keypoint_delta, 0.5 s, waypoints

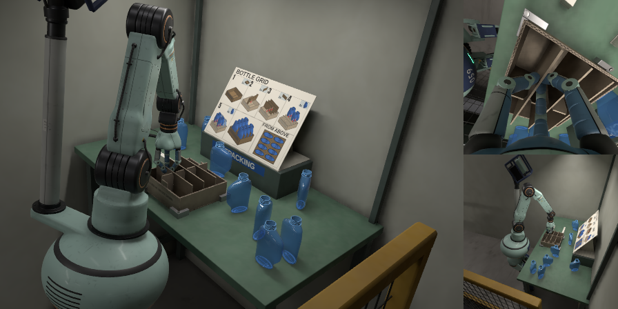R -157 714 1337, 1 100 -1, 75 0 66, 0, tips 0 -10 146, 5 3 146, -5 4 145. Base. Camera 805, 4 43 90, 99 -10 0

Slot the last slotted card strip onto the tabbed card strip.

R500500500485499488514500513t500488501i511506501m489506501 B500500500
